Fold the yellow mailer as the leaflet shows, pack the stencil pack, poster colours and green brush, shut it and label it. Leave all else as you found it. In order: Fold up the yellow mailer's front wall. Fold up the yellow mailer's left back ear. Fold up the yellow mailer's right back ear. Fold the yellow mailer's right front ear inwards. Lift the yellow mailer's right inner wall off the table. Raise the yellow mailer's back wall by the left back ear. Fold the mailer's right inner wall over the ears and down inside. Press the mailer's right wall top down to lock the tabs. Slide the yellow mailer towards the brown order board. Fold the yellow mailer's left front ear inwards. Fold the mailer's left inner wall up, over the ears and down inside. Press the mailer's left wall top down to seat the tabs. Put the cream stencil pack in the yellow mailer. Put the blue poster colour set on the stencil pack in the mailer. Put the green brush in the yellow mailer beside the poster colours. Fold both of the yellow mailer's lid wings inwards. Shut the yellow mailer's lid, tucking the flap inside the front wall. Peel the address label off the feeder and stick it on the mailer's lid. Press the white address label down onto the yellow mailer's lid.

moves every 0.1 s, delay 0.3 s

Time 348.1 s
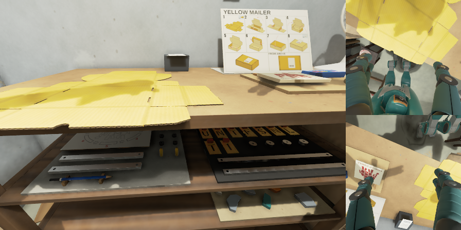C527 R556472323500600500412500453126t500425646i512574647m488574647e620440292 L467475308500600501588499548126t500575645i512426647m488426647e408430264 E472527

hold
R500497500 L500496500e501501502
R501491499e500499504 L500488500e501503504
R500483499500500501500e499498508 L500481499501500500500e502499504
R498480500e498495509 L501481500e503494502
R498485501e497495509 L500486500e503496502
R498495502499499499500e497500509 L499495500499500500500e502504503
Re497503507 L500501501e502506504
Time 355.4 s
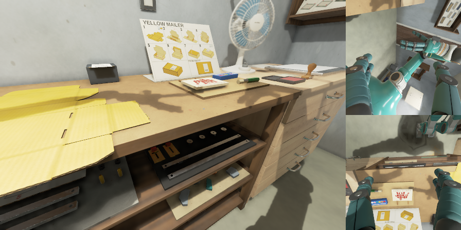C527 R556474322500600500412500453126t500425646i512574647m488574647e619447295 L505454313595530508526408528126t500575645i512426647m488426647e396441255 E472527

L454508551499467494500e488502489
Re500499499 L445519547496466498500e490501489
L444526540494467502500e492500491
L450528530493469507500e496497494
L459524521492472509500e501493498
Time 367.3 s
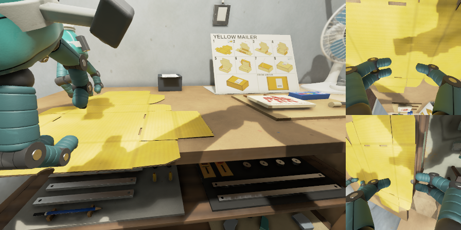C522 R475519291492589544496544410047t500466633i512531631m488530630e537428293 L459522344525597499504500600046t500533632i512470630m488470630e393458291 E501522

hold
hold
hold
hold
R499516502502500500500 L499515500e500502500
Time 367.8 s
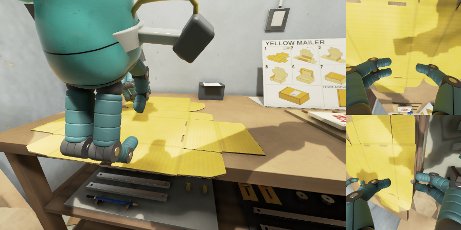C520 R485520294498589545483544412046t500467632i512531631m488530630e546428286 L477523348524597495519500598046t500533632i512470630m488470630e403459306 E510520

R497531504503499500500t500500497i500501500m500502500 L499529499t500500498i500498501m500498501
R497536503502499500500 L499531499
R499534503502500500500t500500498 L499526500t500500498
R501531505501500500500 L499522500
R502526510 L499519499
R503514517 L500512500
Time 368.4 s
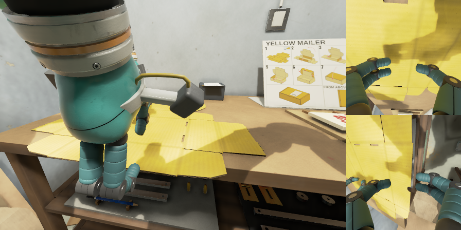C520 R484534295499588548483547413047t500467629i512531631m488532630e540439289 L477535348524597495519501598047t500533630i512468631m488468631e404464307 E510520

R504501521499500500500e509498501
R503486517495500501500 Li500500504
R502476510491500502500
R502473511487500502500m500499500 Li500500505
R502473517485500503500 Li500500506
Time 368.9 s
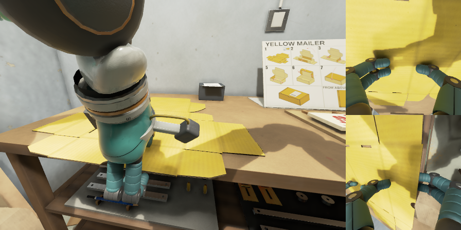C520 R486539303498589545483544412048t500467629i512531631m488533630e544442291 L477538348524597495519501598047t500532629i512468627m488468631e405466307 E510520

R502477523487500503500m500496499
R503482528490500502500m500495499 Li500496508
R504490531490500502500i500497499m500494499 Li500494509
R504497532488501502500 Li500492509
R504507529482501503500i500496498m500494498 Li500490508
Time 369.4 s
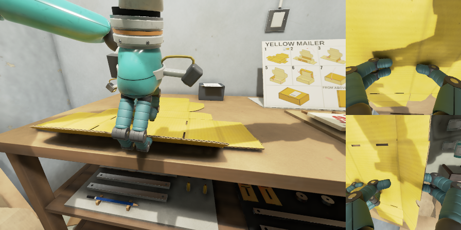C520 R488527312494597524482522404050t500467629i512534631m488535631e557438291 L477538348524597495519501598045t500533629i512473627m488468631e405466307 E510520

R504516526476500504500i500495498m500494498 Li500489508
R503521520473500505500 Li500487508
R502522513473501505500i500496500m500495499 Li500486508
R501522507480500504500m500496500 Li500485509
R500521503489500502500e486522501 Li500484509
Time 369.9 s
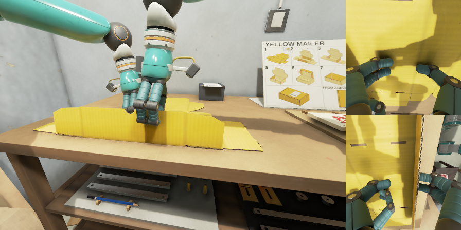C520 R490531324487598487482485403047t500467629i512532629m488531630e559456295 L477538348524597495519501598045t500533629i512473629m488468631e405466307 E510520

R500515501495500500500 Li500483509
Rm500497501 Li500483508
Rt500499501i500497500 Li500481508
Li500480508
Rm500498500 Li500479508
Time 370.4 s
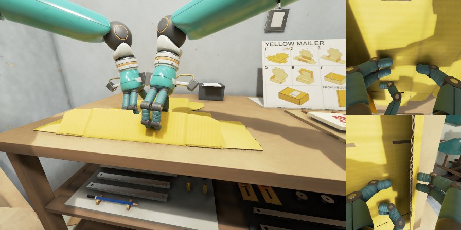C520 R490536325483593468483465408046t500468628i512532630m488531630e553465296 L477538349524597495519500598045t500533629i512473629m488468631e405465308 E510520

R501509500499500499500t500498502i500497501 Li500479508
R501503502505499498500 L499514497i500478508
R502496504512498497500 L498517497i500477508
R503492506513498498500 L498518497i500477508
R503493507508499499500t500500499 Li500477508
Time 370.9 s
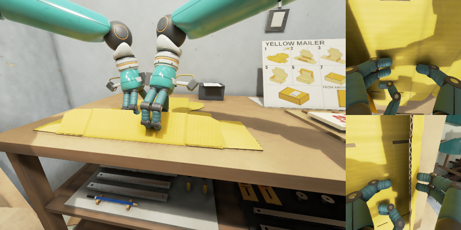C520 R490536325484595472483469406047t500467630i512532631m488531631e554464296 L477538349524597495519500598046t500533629i512471629m488468631e405465308 E510520

R502503509495500500500i500495498
R502512510484500501500i500494498
R501517507486499502500 Li500477508
R501518504494500501500i500493497
R501517503i500491498
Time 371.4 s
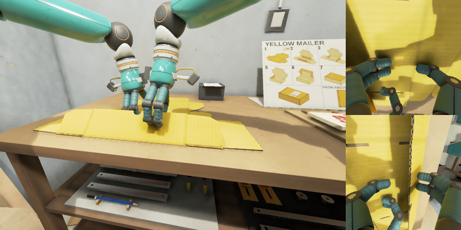C520 R491535328485595472484470406050t500467629i512535632m488533631e553464296 L477538349524597495519501598046t500533629i512470628m488468631e405466308 E510520

hold
R501515502500500499500t500500501i500489499m500494500 L498517496
Ri500488499m500493500
Ri500487499 L498515496500499500500
Ri500486499m500492500 L495502496499496500500e494495497
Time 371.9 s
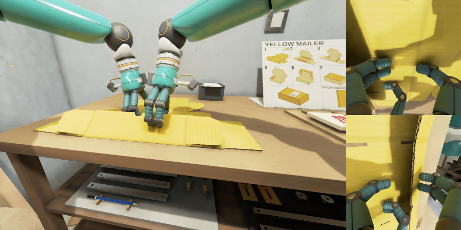C520 R491536329483593467486464408051t500467629i512536630m488535630e550468296 L477538350524597495519500598046t500533629i512470628m488468631e405466308 E510520

L491488497498492500500i500476508e489488494
Rt500499501i500485498m500491500 L483483505497482500500e486488492
Ri500484498 L476484512495472500500i500494500e485490491
Ri500483498m500490500 L473488516494468501500i500500499e488490492
Ri500483498 L472492518493467502500i500513497
Rt500500501i500483498 L472495518493467502500i500517495
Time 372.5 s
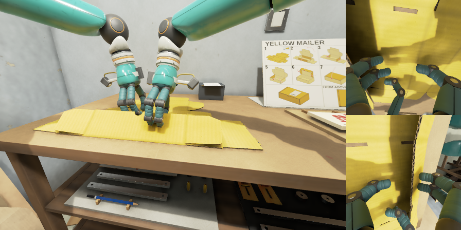C520 R491536328483593467485464408051t500467629i512536630m488534630e551467296 L472532350523597495499505600056t500533630i512450637m488468631e401461305 E510520

Ri500483497m500491499 L472498517493467502500i500515496
Ri500482497 L473501517493467502500i500508497
R501515503t500500501m500490499 L472504517492467502500e497497497
Rt500500502i500481496 L472507516492468502500
Rt500501502 L473508517493468502500
